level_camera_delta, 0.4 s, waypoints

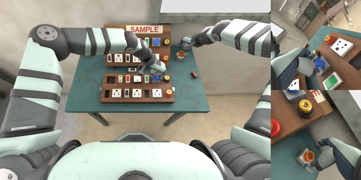R 278 506 515, 0 100 0, -18 0 98, 60, tips 12 3 104, 20 76 105, 6 75 105, -8 33 56. L 112 515 337, 0 100 -4, -100 0 1, 20, tips 13 -22 104, 20 -56 105, 5 -54 104, -9 -36 47. Base. Head 0 63. Camera 570, 0 89 45, 100 0 0

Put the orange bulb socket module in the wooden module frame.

R500500500500500500501t500500500i500500500m500500500r500500499 L497511499499500501485t504474490i498515495m500511496r500500500 B500500500
